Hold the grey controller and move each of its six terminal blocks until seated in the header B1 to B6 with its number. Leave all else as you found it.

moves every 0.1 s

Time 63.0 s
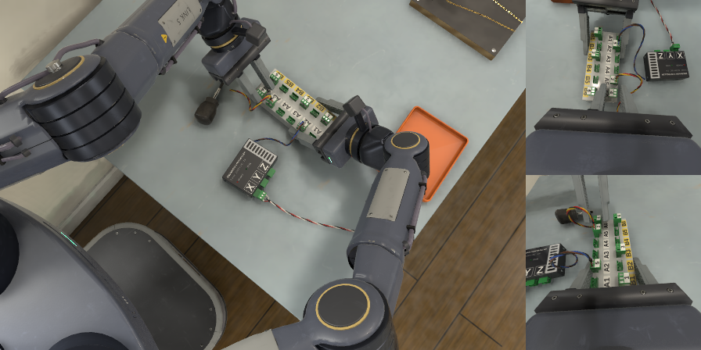C577 R519715327439559552565500576070e523642236 L499708335546580461435500424025e450621294

hold
L499499500
L499499500500500500475e502504499
hold
hold
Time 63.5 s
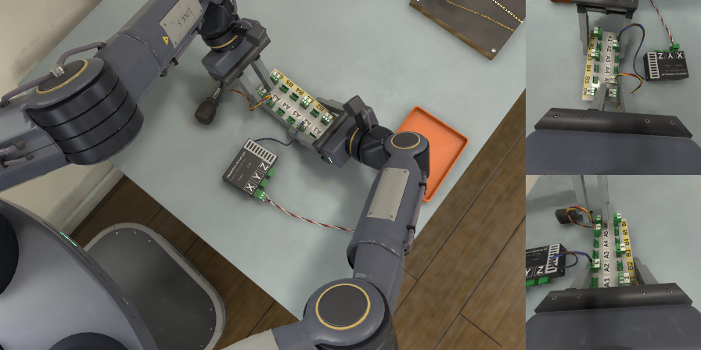C577 R519715327439559552565500576070e523642236 L499708335546580461435500424021e451622293

hold
hold
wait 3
R499511499 L499496500
R499514499 L499492500
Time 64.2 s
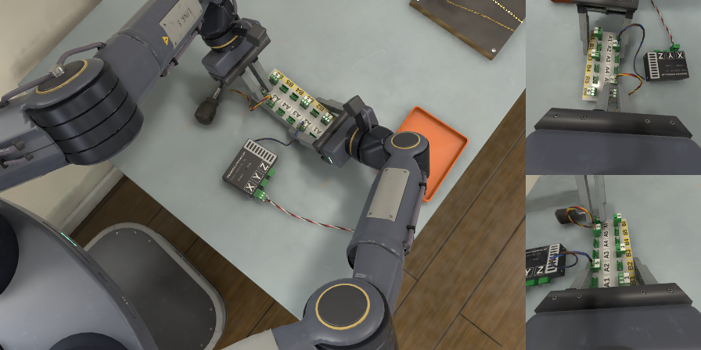C577 R519715327439559552565500576070e523642236 L499708335546580461435500424014e451622293

L499487500
L500483501
L501486503
L506490505
